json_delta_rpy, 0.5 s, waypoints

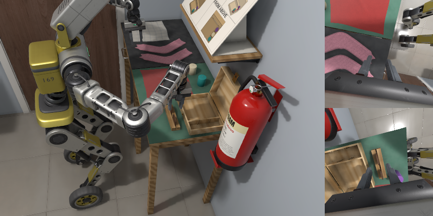R 432 -295 123, 0 0 -100, -99 11 0, 40. L 399 230 133, 6 -19 -98, -99 14 -9, 40. Base. Camera 54 -1061 991, 27 64 -72, 94 -32 6

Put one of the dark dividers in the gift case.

{"right": {"position": {"x": 3.5, "y": -3.6, "z": -73.1}, "rotation": {"roll": 0.0, "pitch": 0.0, "yaw": 0.5}, "grip": 0.23}, "left": {"position": {"x": -0.2, "y": 0.3, "z": 0.0}}}
